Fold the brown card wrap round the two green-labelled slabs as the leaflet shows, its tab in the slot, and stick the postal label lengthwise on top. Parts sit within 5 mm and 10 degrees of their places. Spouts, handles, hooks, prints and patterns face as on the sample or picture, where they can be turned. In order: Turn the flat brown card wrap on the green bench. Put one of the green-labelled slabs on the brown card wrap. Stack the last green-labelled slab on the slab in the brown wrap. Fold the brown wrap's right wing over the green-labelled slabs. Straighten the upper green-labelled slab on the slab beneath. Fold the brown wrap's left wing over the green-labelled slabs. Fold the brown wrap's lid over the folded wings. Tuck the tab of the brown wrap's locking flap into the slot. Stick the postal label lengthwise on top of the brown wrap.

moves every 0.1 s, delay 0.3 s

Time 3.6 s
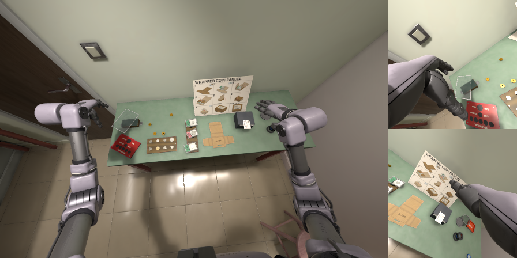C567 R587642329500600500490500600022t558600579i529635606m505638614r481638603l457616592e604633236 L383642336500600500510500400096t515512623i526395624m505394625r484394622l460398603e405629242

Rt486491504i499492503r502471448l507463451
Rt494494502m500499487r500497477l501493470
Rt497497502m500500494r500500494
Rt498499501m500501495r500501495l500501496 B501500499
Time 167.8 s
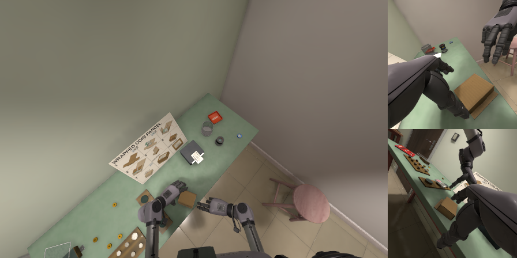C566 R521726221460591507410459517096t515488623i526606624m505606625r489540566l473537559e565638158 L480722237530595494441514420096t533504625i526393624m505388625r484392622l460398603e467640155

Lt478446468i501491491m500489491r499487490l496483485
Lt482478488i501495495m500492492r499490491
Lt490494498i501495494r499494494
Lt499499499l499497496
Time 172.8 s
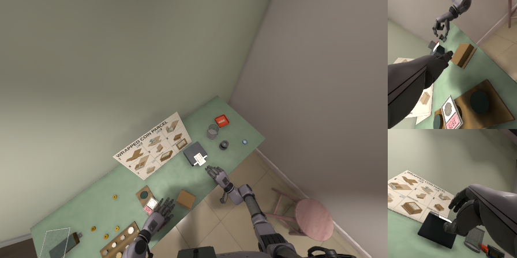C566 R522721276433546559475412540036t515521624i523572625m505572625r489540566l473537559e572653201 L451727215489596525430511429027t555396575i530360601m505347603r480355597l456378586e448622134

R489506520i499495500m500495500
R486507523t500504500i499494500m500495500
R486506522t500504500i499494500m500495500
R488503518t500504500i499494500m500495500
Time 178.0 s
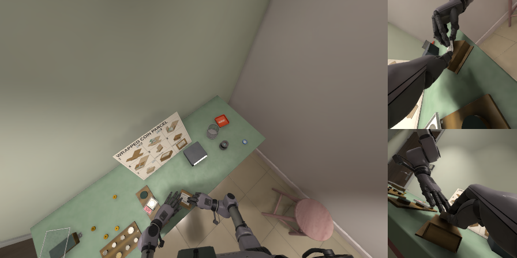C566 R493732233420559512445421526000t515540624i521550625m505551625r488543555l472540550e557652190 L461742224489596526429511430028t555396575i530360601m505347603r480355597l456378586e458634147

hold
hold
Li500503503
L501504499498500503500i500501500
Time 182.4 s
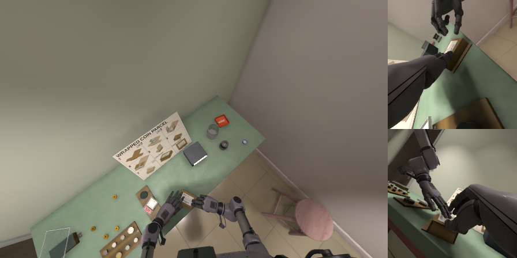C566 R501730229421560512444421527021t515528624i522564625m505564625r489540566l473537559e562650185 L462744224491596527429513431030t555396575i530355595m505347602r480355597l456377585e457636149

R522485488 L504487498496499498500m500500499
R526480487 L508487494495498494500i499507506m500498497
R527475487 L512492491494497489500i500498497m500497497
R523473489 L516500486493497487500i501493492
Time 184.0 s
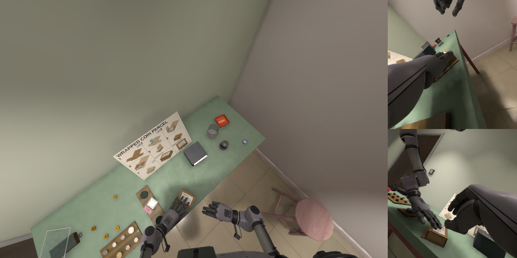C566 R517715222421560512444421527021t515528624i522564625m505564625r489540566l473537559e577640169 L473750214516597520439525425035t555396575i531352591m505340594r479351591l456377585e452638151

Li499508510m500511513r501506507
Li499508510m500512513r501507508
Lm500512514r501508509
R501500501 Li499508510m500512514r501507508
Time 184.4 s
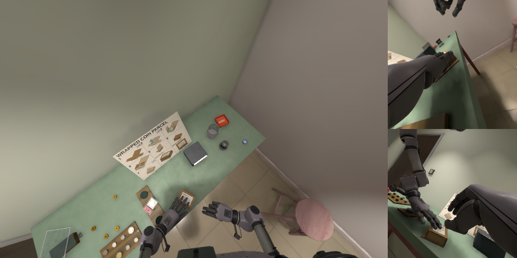C566 R517715222421560512444421527021t515528624i522564625m505564625r489540566l473537559e577640169 L474750214516596521439527426034t555396575i531353592m505342596r479352593l456377585e452638151

Li499508509m500512514r501507508
Li499507508r501507508
Li499507508m500513513r501507509
Li499508508m500514514r501508509
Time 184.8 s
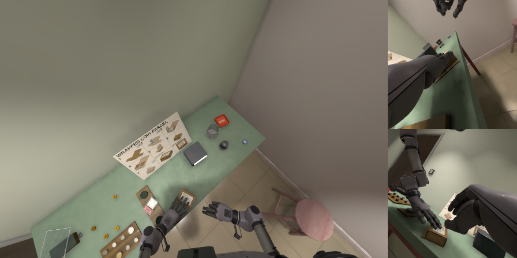C566 R517715222421560512444421527021t515528624i522564625m505564625r489540566l473537559e577640169 L474749215517596522439527426032t555396575i531355594m505343598r480354595l456377585e451638151

L499507498i499508509r501508509
L500498500i499509509m500514514r501506507
L499486501i499509509m500514514r501507507
L497474502m500512512r501506506
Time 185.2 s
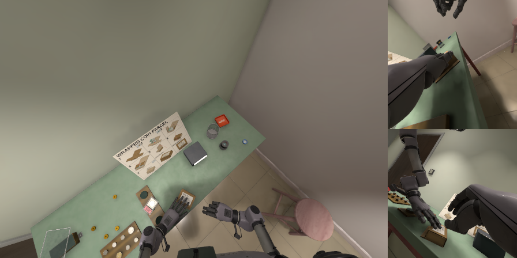C566 R517715222421560512444421527021t515528624i522564625m505564625r489540566l473537559e577640169 L474749215517596522438528426030t555396575i530356596m505345600r480355597l456377585e451637150

L490465500i500501500m500507507r500500499
L482464496i501494494m500495495r499495494
L472467491m500492493r499494493
L465474488i501495495m500491491
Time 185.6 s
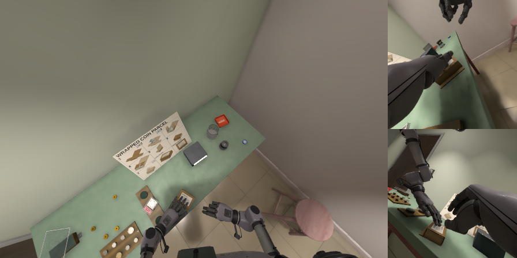C566 R517715222421560512444421527021t515528624i522564625m505564625r489540566l473537559e577640169 L472738215514598517438522425020t555396575i529365604m505358614r481362604l456377585e456631143

L463479487m500494493r500498498
L466484488
L473488491i500499499m500498498
L485494495
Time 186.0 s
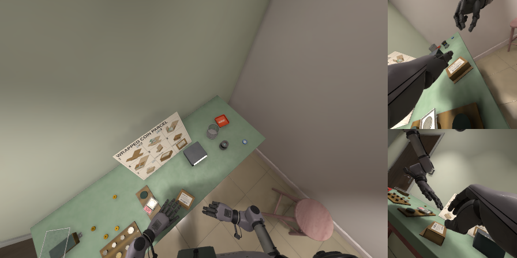C566 R517715222421560512444421527021t515528624i522564625m505564625r489540566l473537559e577640169 L459726211513598516438521424028t555396575i530358598m505349604r480356597l456377585e442622135

L495498498
hold
hold
hold
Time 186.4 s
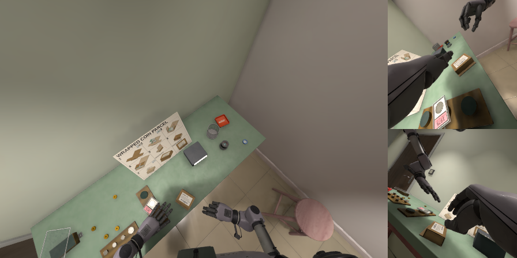C566 R517715222421560512444421527021t515528624i522564625m505564625r489540566l473537559e578640169 L451723208513598516438521424029t555396575i530357597m505346602r480355597l456377585e431618133

hold
hold
hold
hold
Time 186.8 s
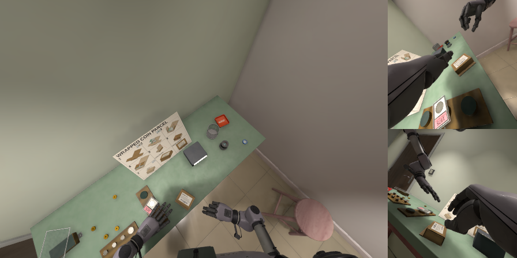C566 R517715222421560512444421527021t515528624i522564625m505564625r489540566l473537559e577640169 L451723208513598516438521424029t555396575i530357597m505346602r480355597l456377585e431618133

hold
hold
hold
hold
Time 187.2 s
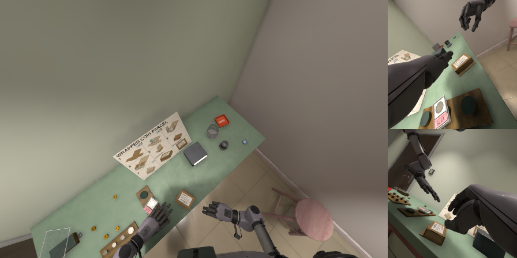C566 R517715222421560512444421527021t515528624i522564625m505564625r489540566l473537559e577640169 L451723208513598516438521424029t555396575i530357597m505346602r480355597l456377585e431618133

done
